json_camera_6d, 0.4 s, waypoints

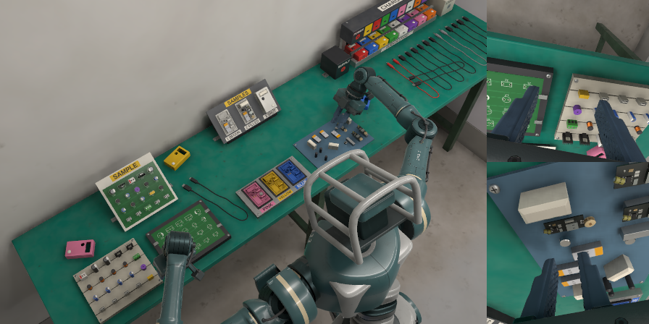R 356 -150 1863, -37 76 53, 60 63 -48, 22. L -209 314 1440, -21 50 84, -79 42 -44, 60. Base. Camera 1474, -3 -59 -81
{"right": {"position": [0.356, -0.150, 1.863], "rotation": [0.707, -0.143, 0.693, 0.603, 0.634, -0.484], "gripper": 0.022}, "left": {"position": [-0.209, 0.314, 1.440], "rotation": [0.574, 0.758, -0.308, -0.792, 0.421, -0.442], "gripper": 0.060}, "base": [0.000, 0.000, 0.000]}

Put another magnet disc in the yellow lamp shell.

{"right": {"position": [0.356, -0.137, 1.879], "rotation": [0.711, -0.143, 0.688, 0.602, 0.631, -0.490], "gripper": 0.022}, "left": {"position": [-0.209, 0.314, 1.440], "rotation": [0.575, 0.758, -0.308, -0.792, 0.421, -0.442], "gripper": 0.060}, "base": [0.000, 0.000, 0.000]}
